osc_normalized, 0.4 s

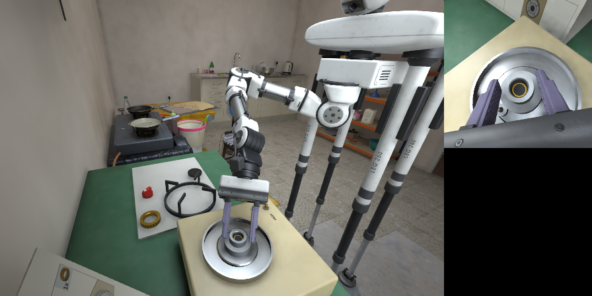R 754 194 118, 47 60 -65, 79 -61 1, 47. Base. Camera 937 440 471, -43 -79 -44, -88 47 3

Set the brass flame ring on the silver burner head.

[0.017, -0.039, 0.127, 0.053, -0.040, -0.001, 0.15, 0.000, 0.000, 0.000]
